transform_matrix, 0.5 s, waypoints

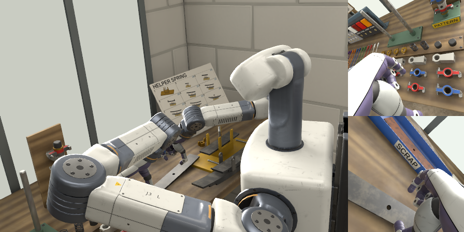R 509 -418 864, -1 -3 -100, 97 -25 -1, 38, tips 15 10 114, 15 83 115, 6 43 74, -10 40 66, -21 39 59. L 451 -1 1001, -1 0 -100, -97 -25 0, 52, tips 15 -1 124, 15 -92 125, 6 -43 74, -10 -40 66, -21 -39 60. Base. Camera -39 787 1598, 37 -85 -38, -93 -37 -9
right matrix: 0.251 0.968 -0.014 0.509 0.967 -0.251 -0.033 -0.418 -0.036 -0.005 -0.999 0.864; gripper: 0.038; thumb: 0.015 0.010 0.114; index: 0.015 0.083 0.115; middle: 0.006 0.043 0.074; ring: -0.010 0.040 0.066; little: -0.021 0.039 0.059
left matrix: 0.251 -0.968 -0.005 0.451 -0.968 -0.251 0.000 -0.001 -0.002 0.005 -1.000 1.001; gripper: 0.052; thumb: 0.015 -0.001 0.124; index: 0.015 -0.092 0.125; middle: 0.006 -0.043 0.074; ring: -0.010 -0.040 0.066; little: -0.021 -0.039 0.060
base: 0.000 0.000 0.000

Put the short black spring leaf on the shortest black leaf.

right matrix: 0.251 0.968 -0.006 0.512 0.968 -0.251 0.002 -0.410 0.000 -0.006 -1.000 0.866; gripper: 0.039; thumb: 0.015 0.009 0.115; index: 0.015 0.085 0.117; middle: 0.006 0.043 0.076; little: -0.021 0.039 0.060
left matrix: 0.251 -0.968 -0.005 0.451 -0.968 -0.251 0.000 -0.001 -0.001 0.005 -1.000 1.001; index: 0.015 -0.093 0.125
